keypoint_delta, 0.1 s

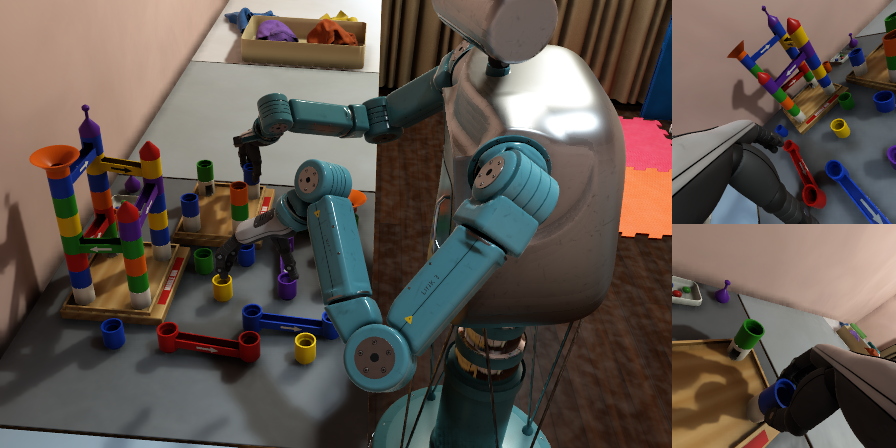R -165 836 1417, -2 100 -1, -44 0 90, 29, tips 14 23 124, 22 68 125, 4 67 124. L -100 746 933, 0 100 0, 100 0 -6, 96, tips 15 12 123, 21 -106 124, 4 -106 125. Base. Camera 1663, 2 57 82, 100 -4 0

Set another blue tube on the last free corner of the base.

R500512501496499511509500484t504533489i499477492m501490497 L499500500501500501501500501
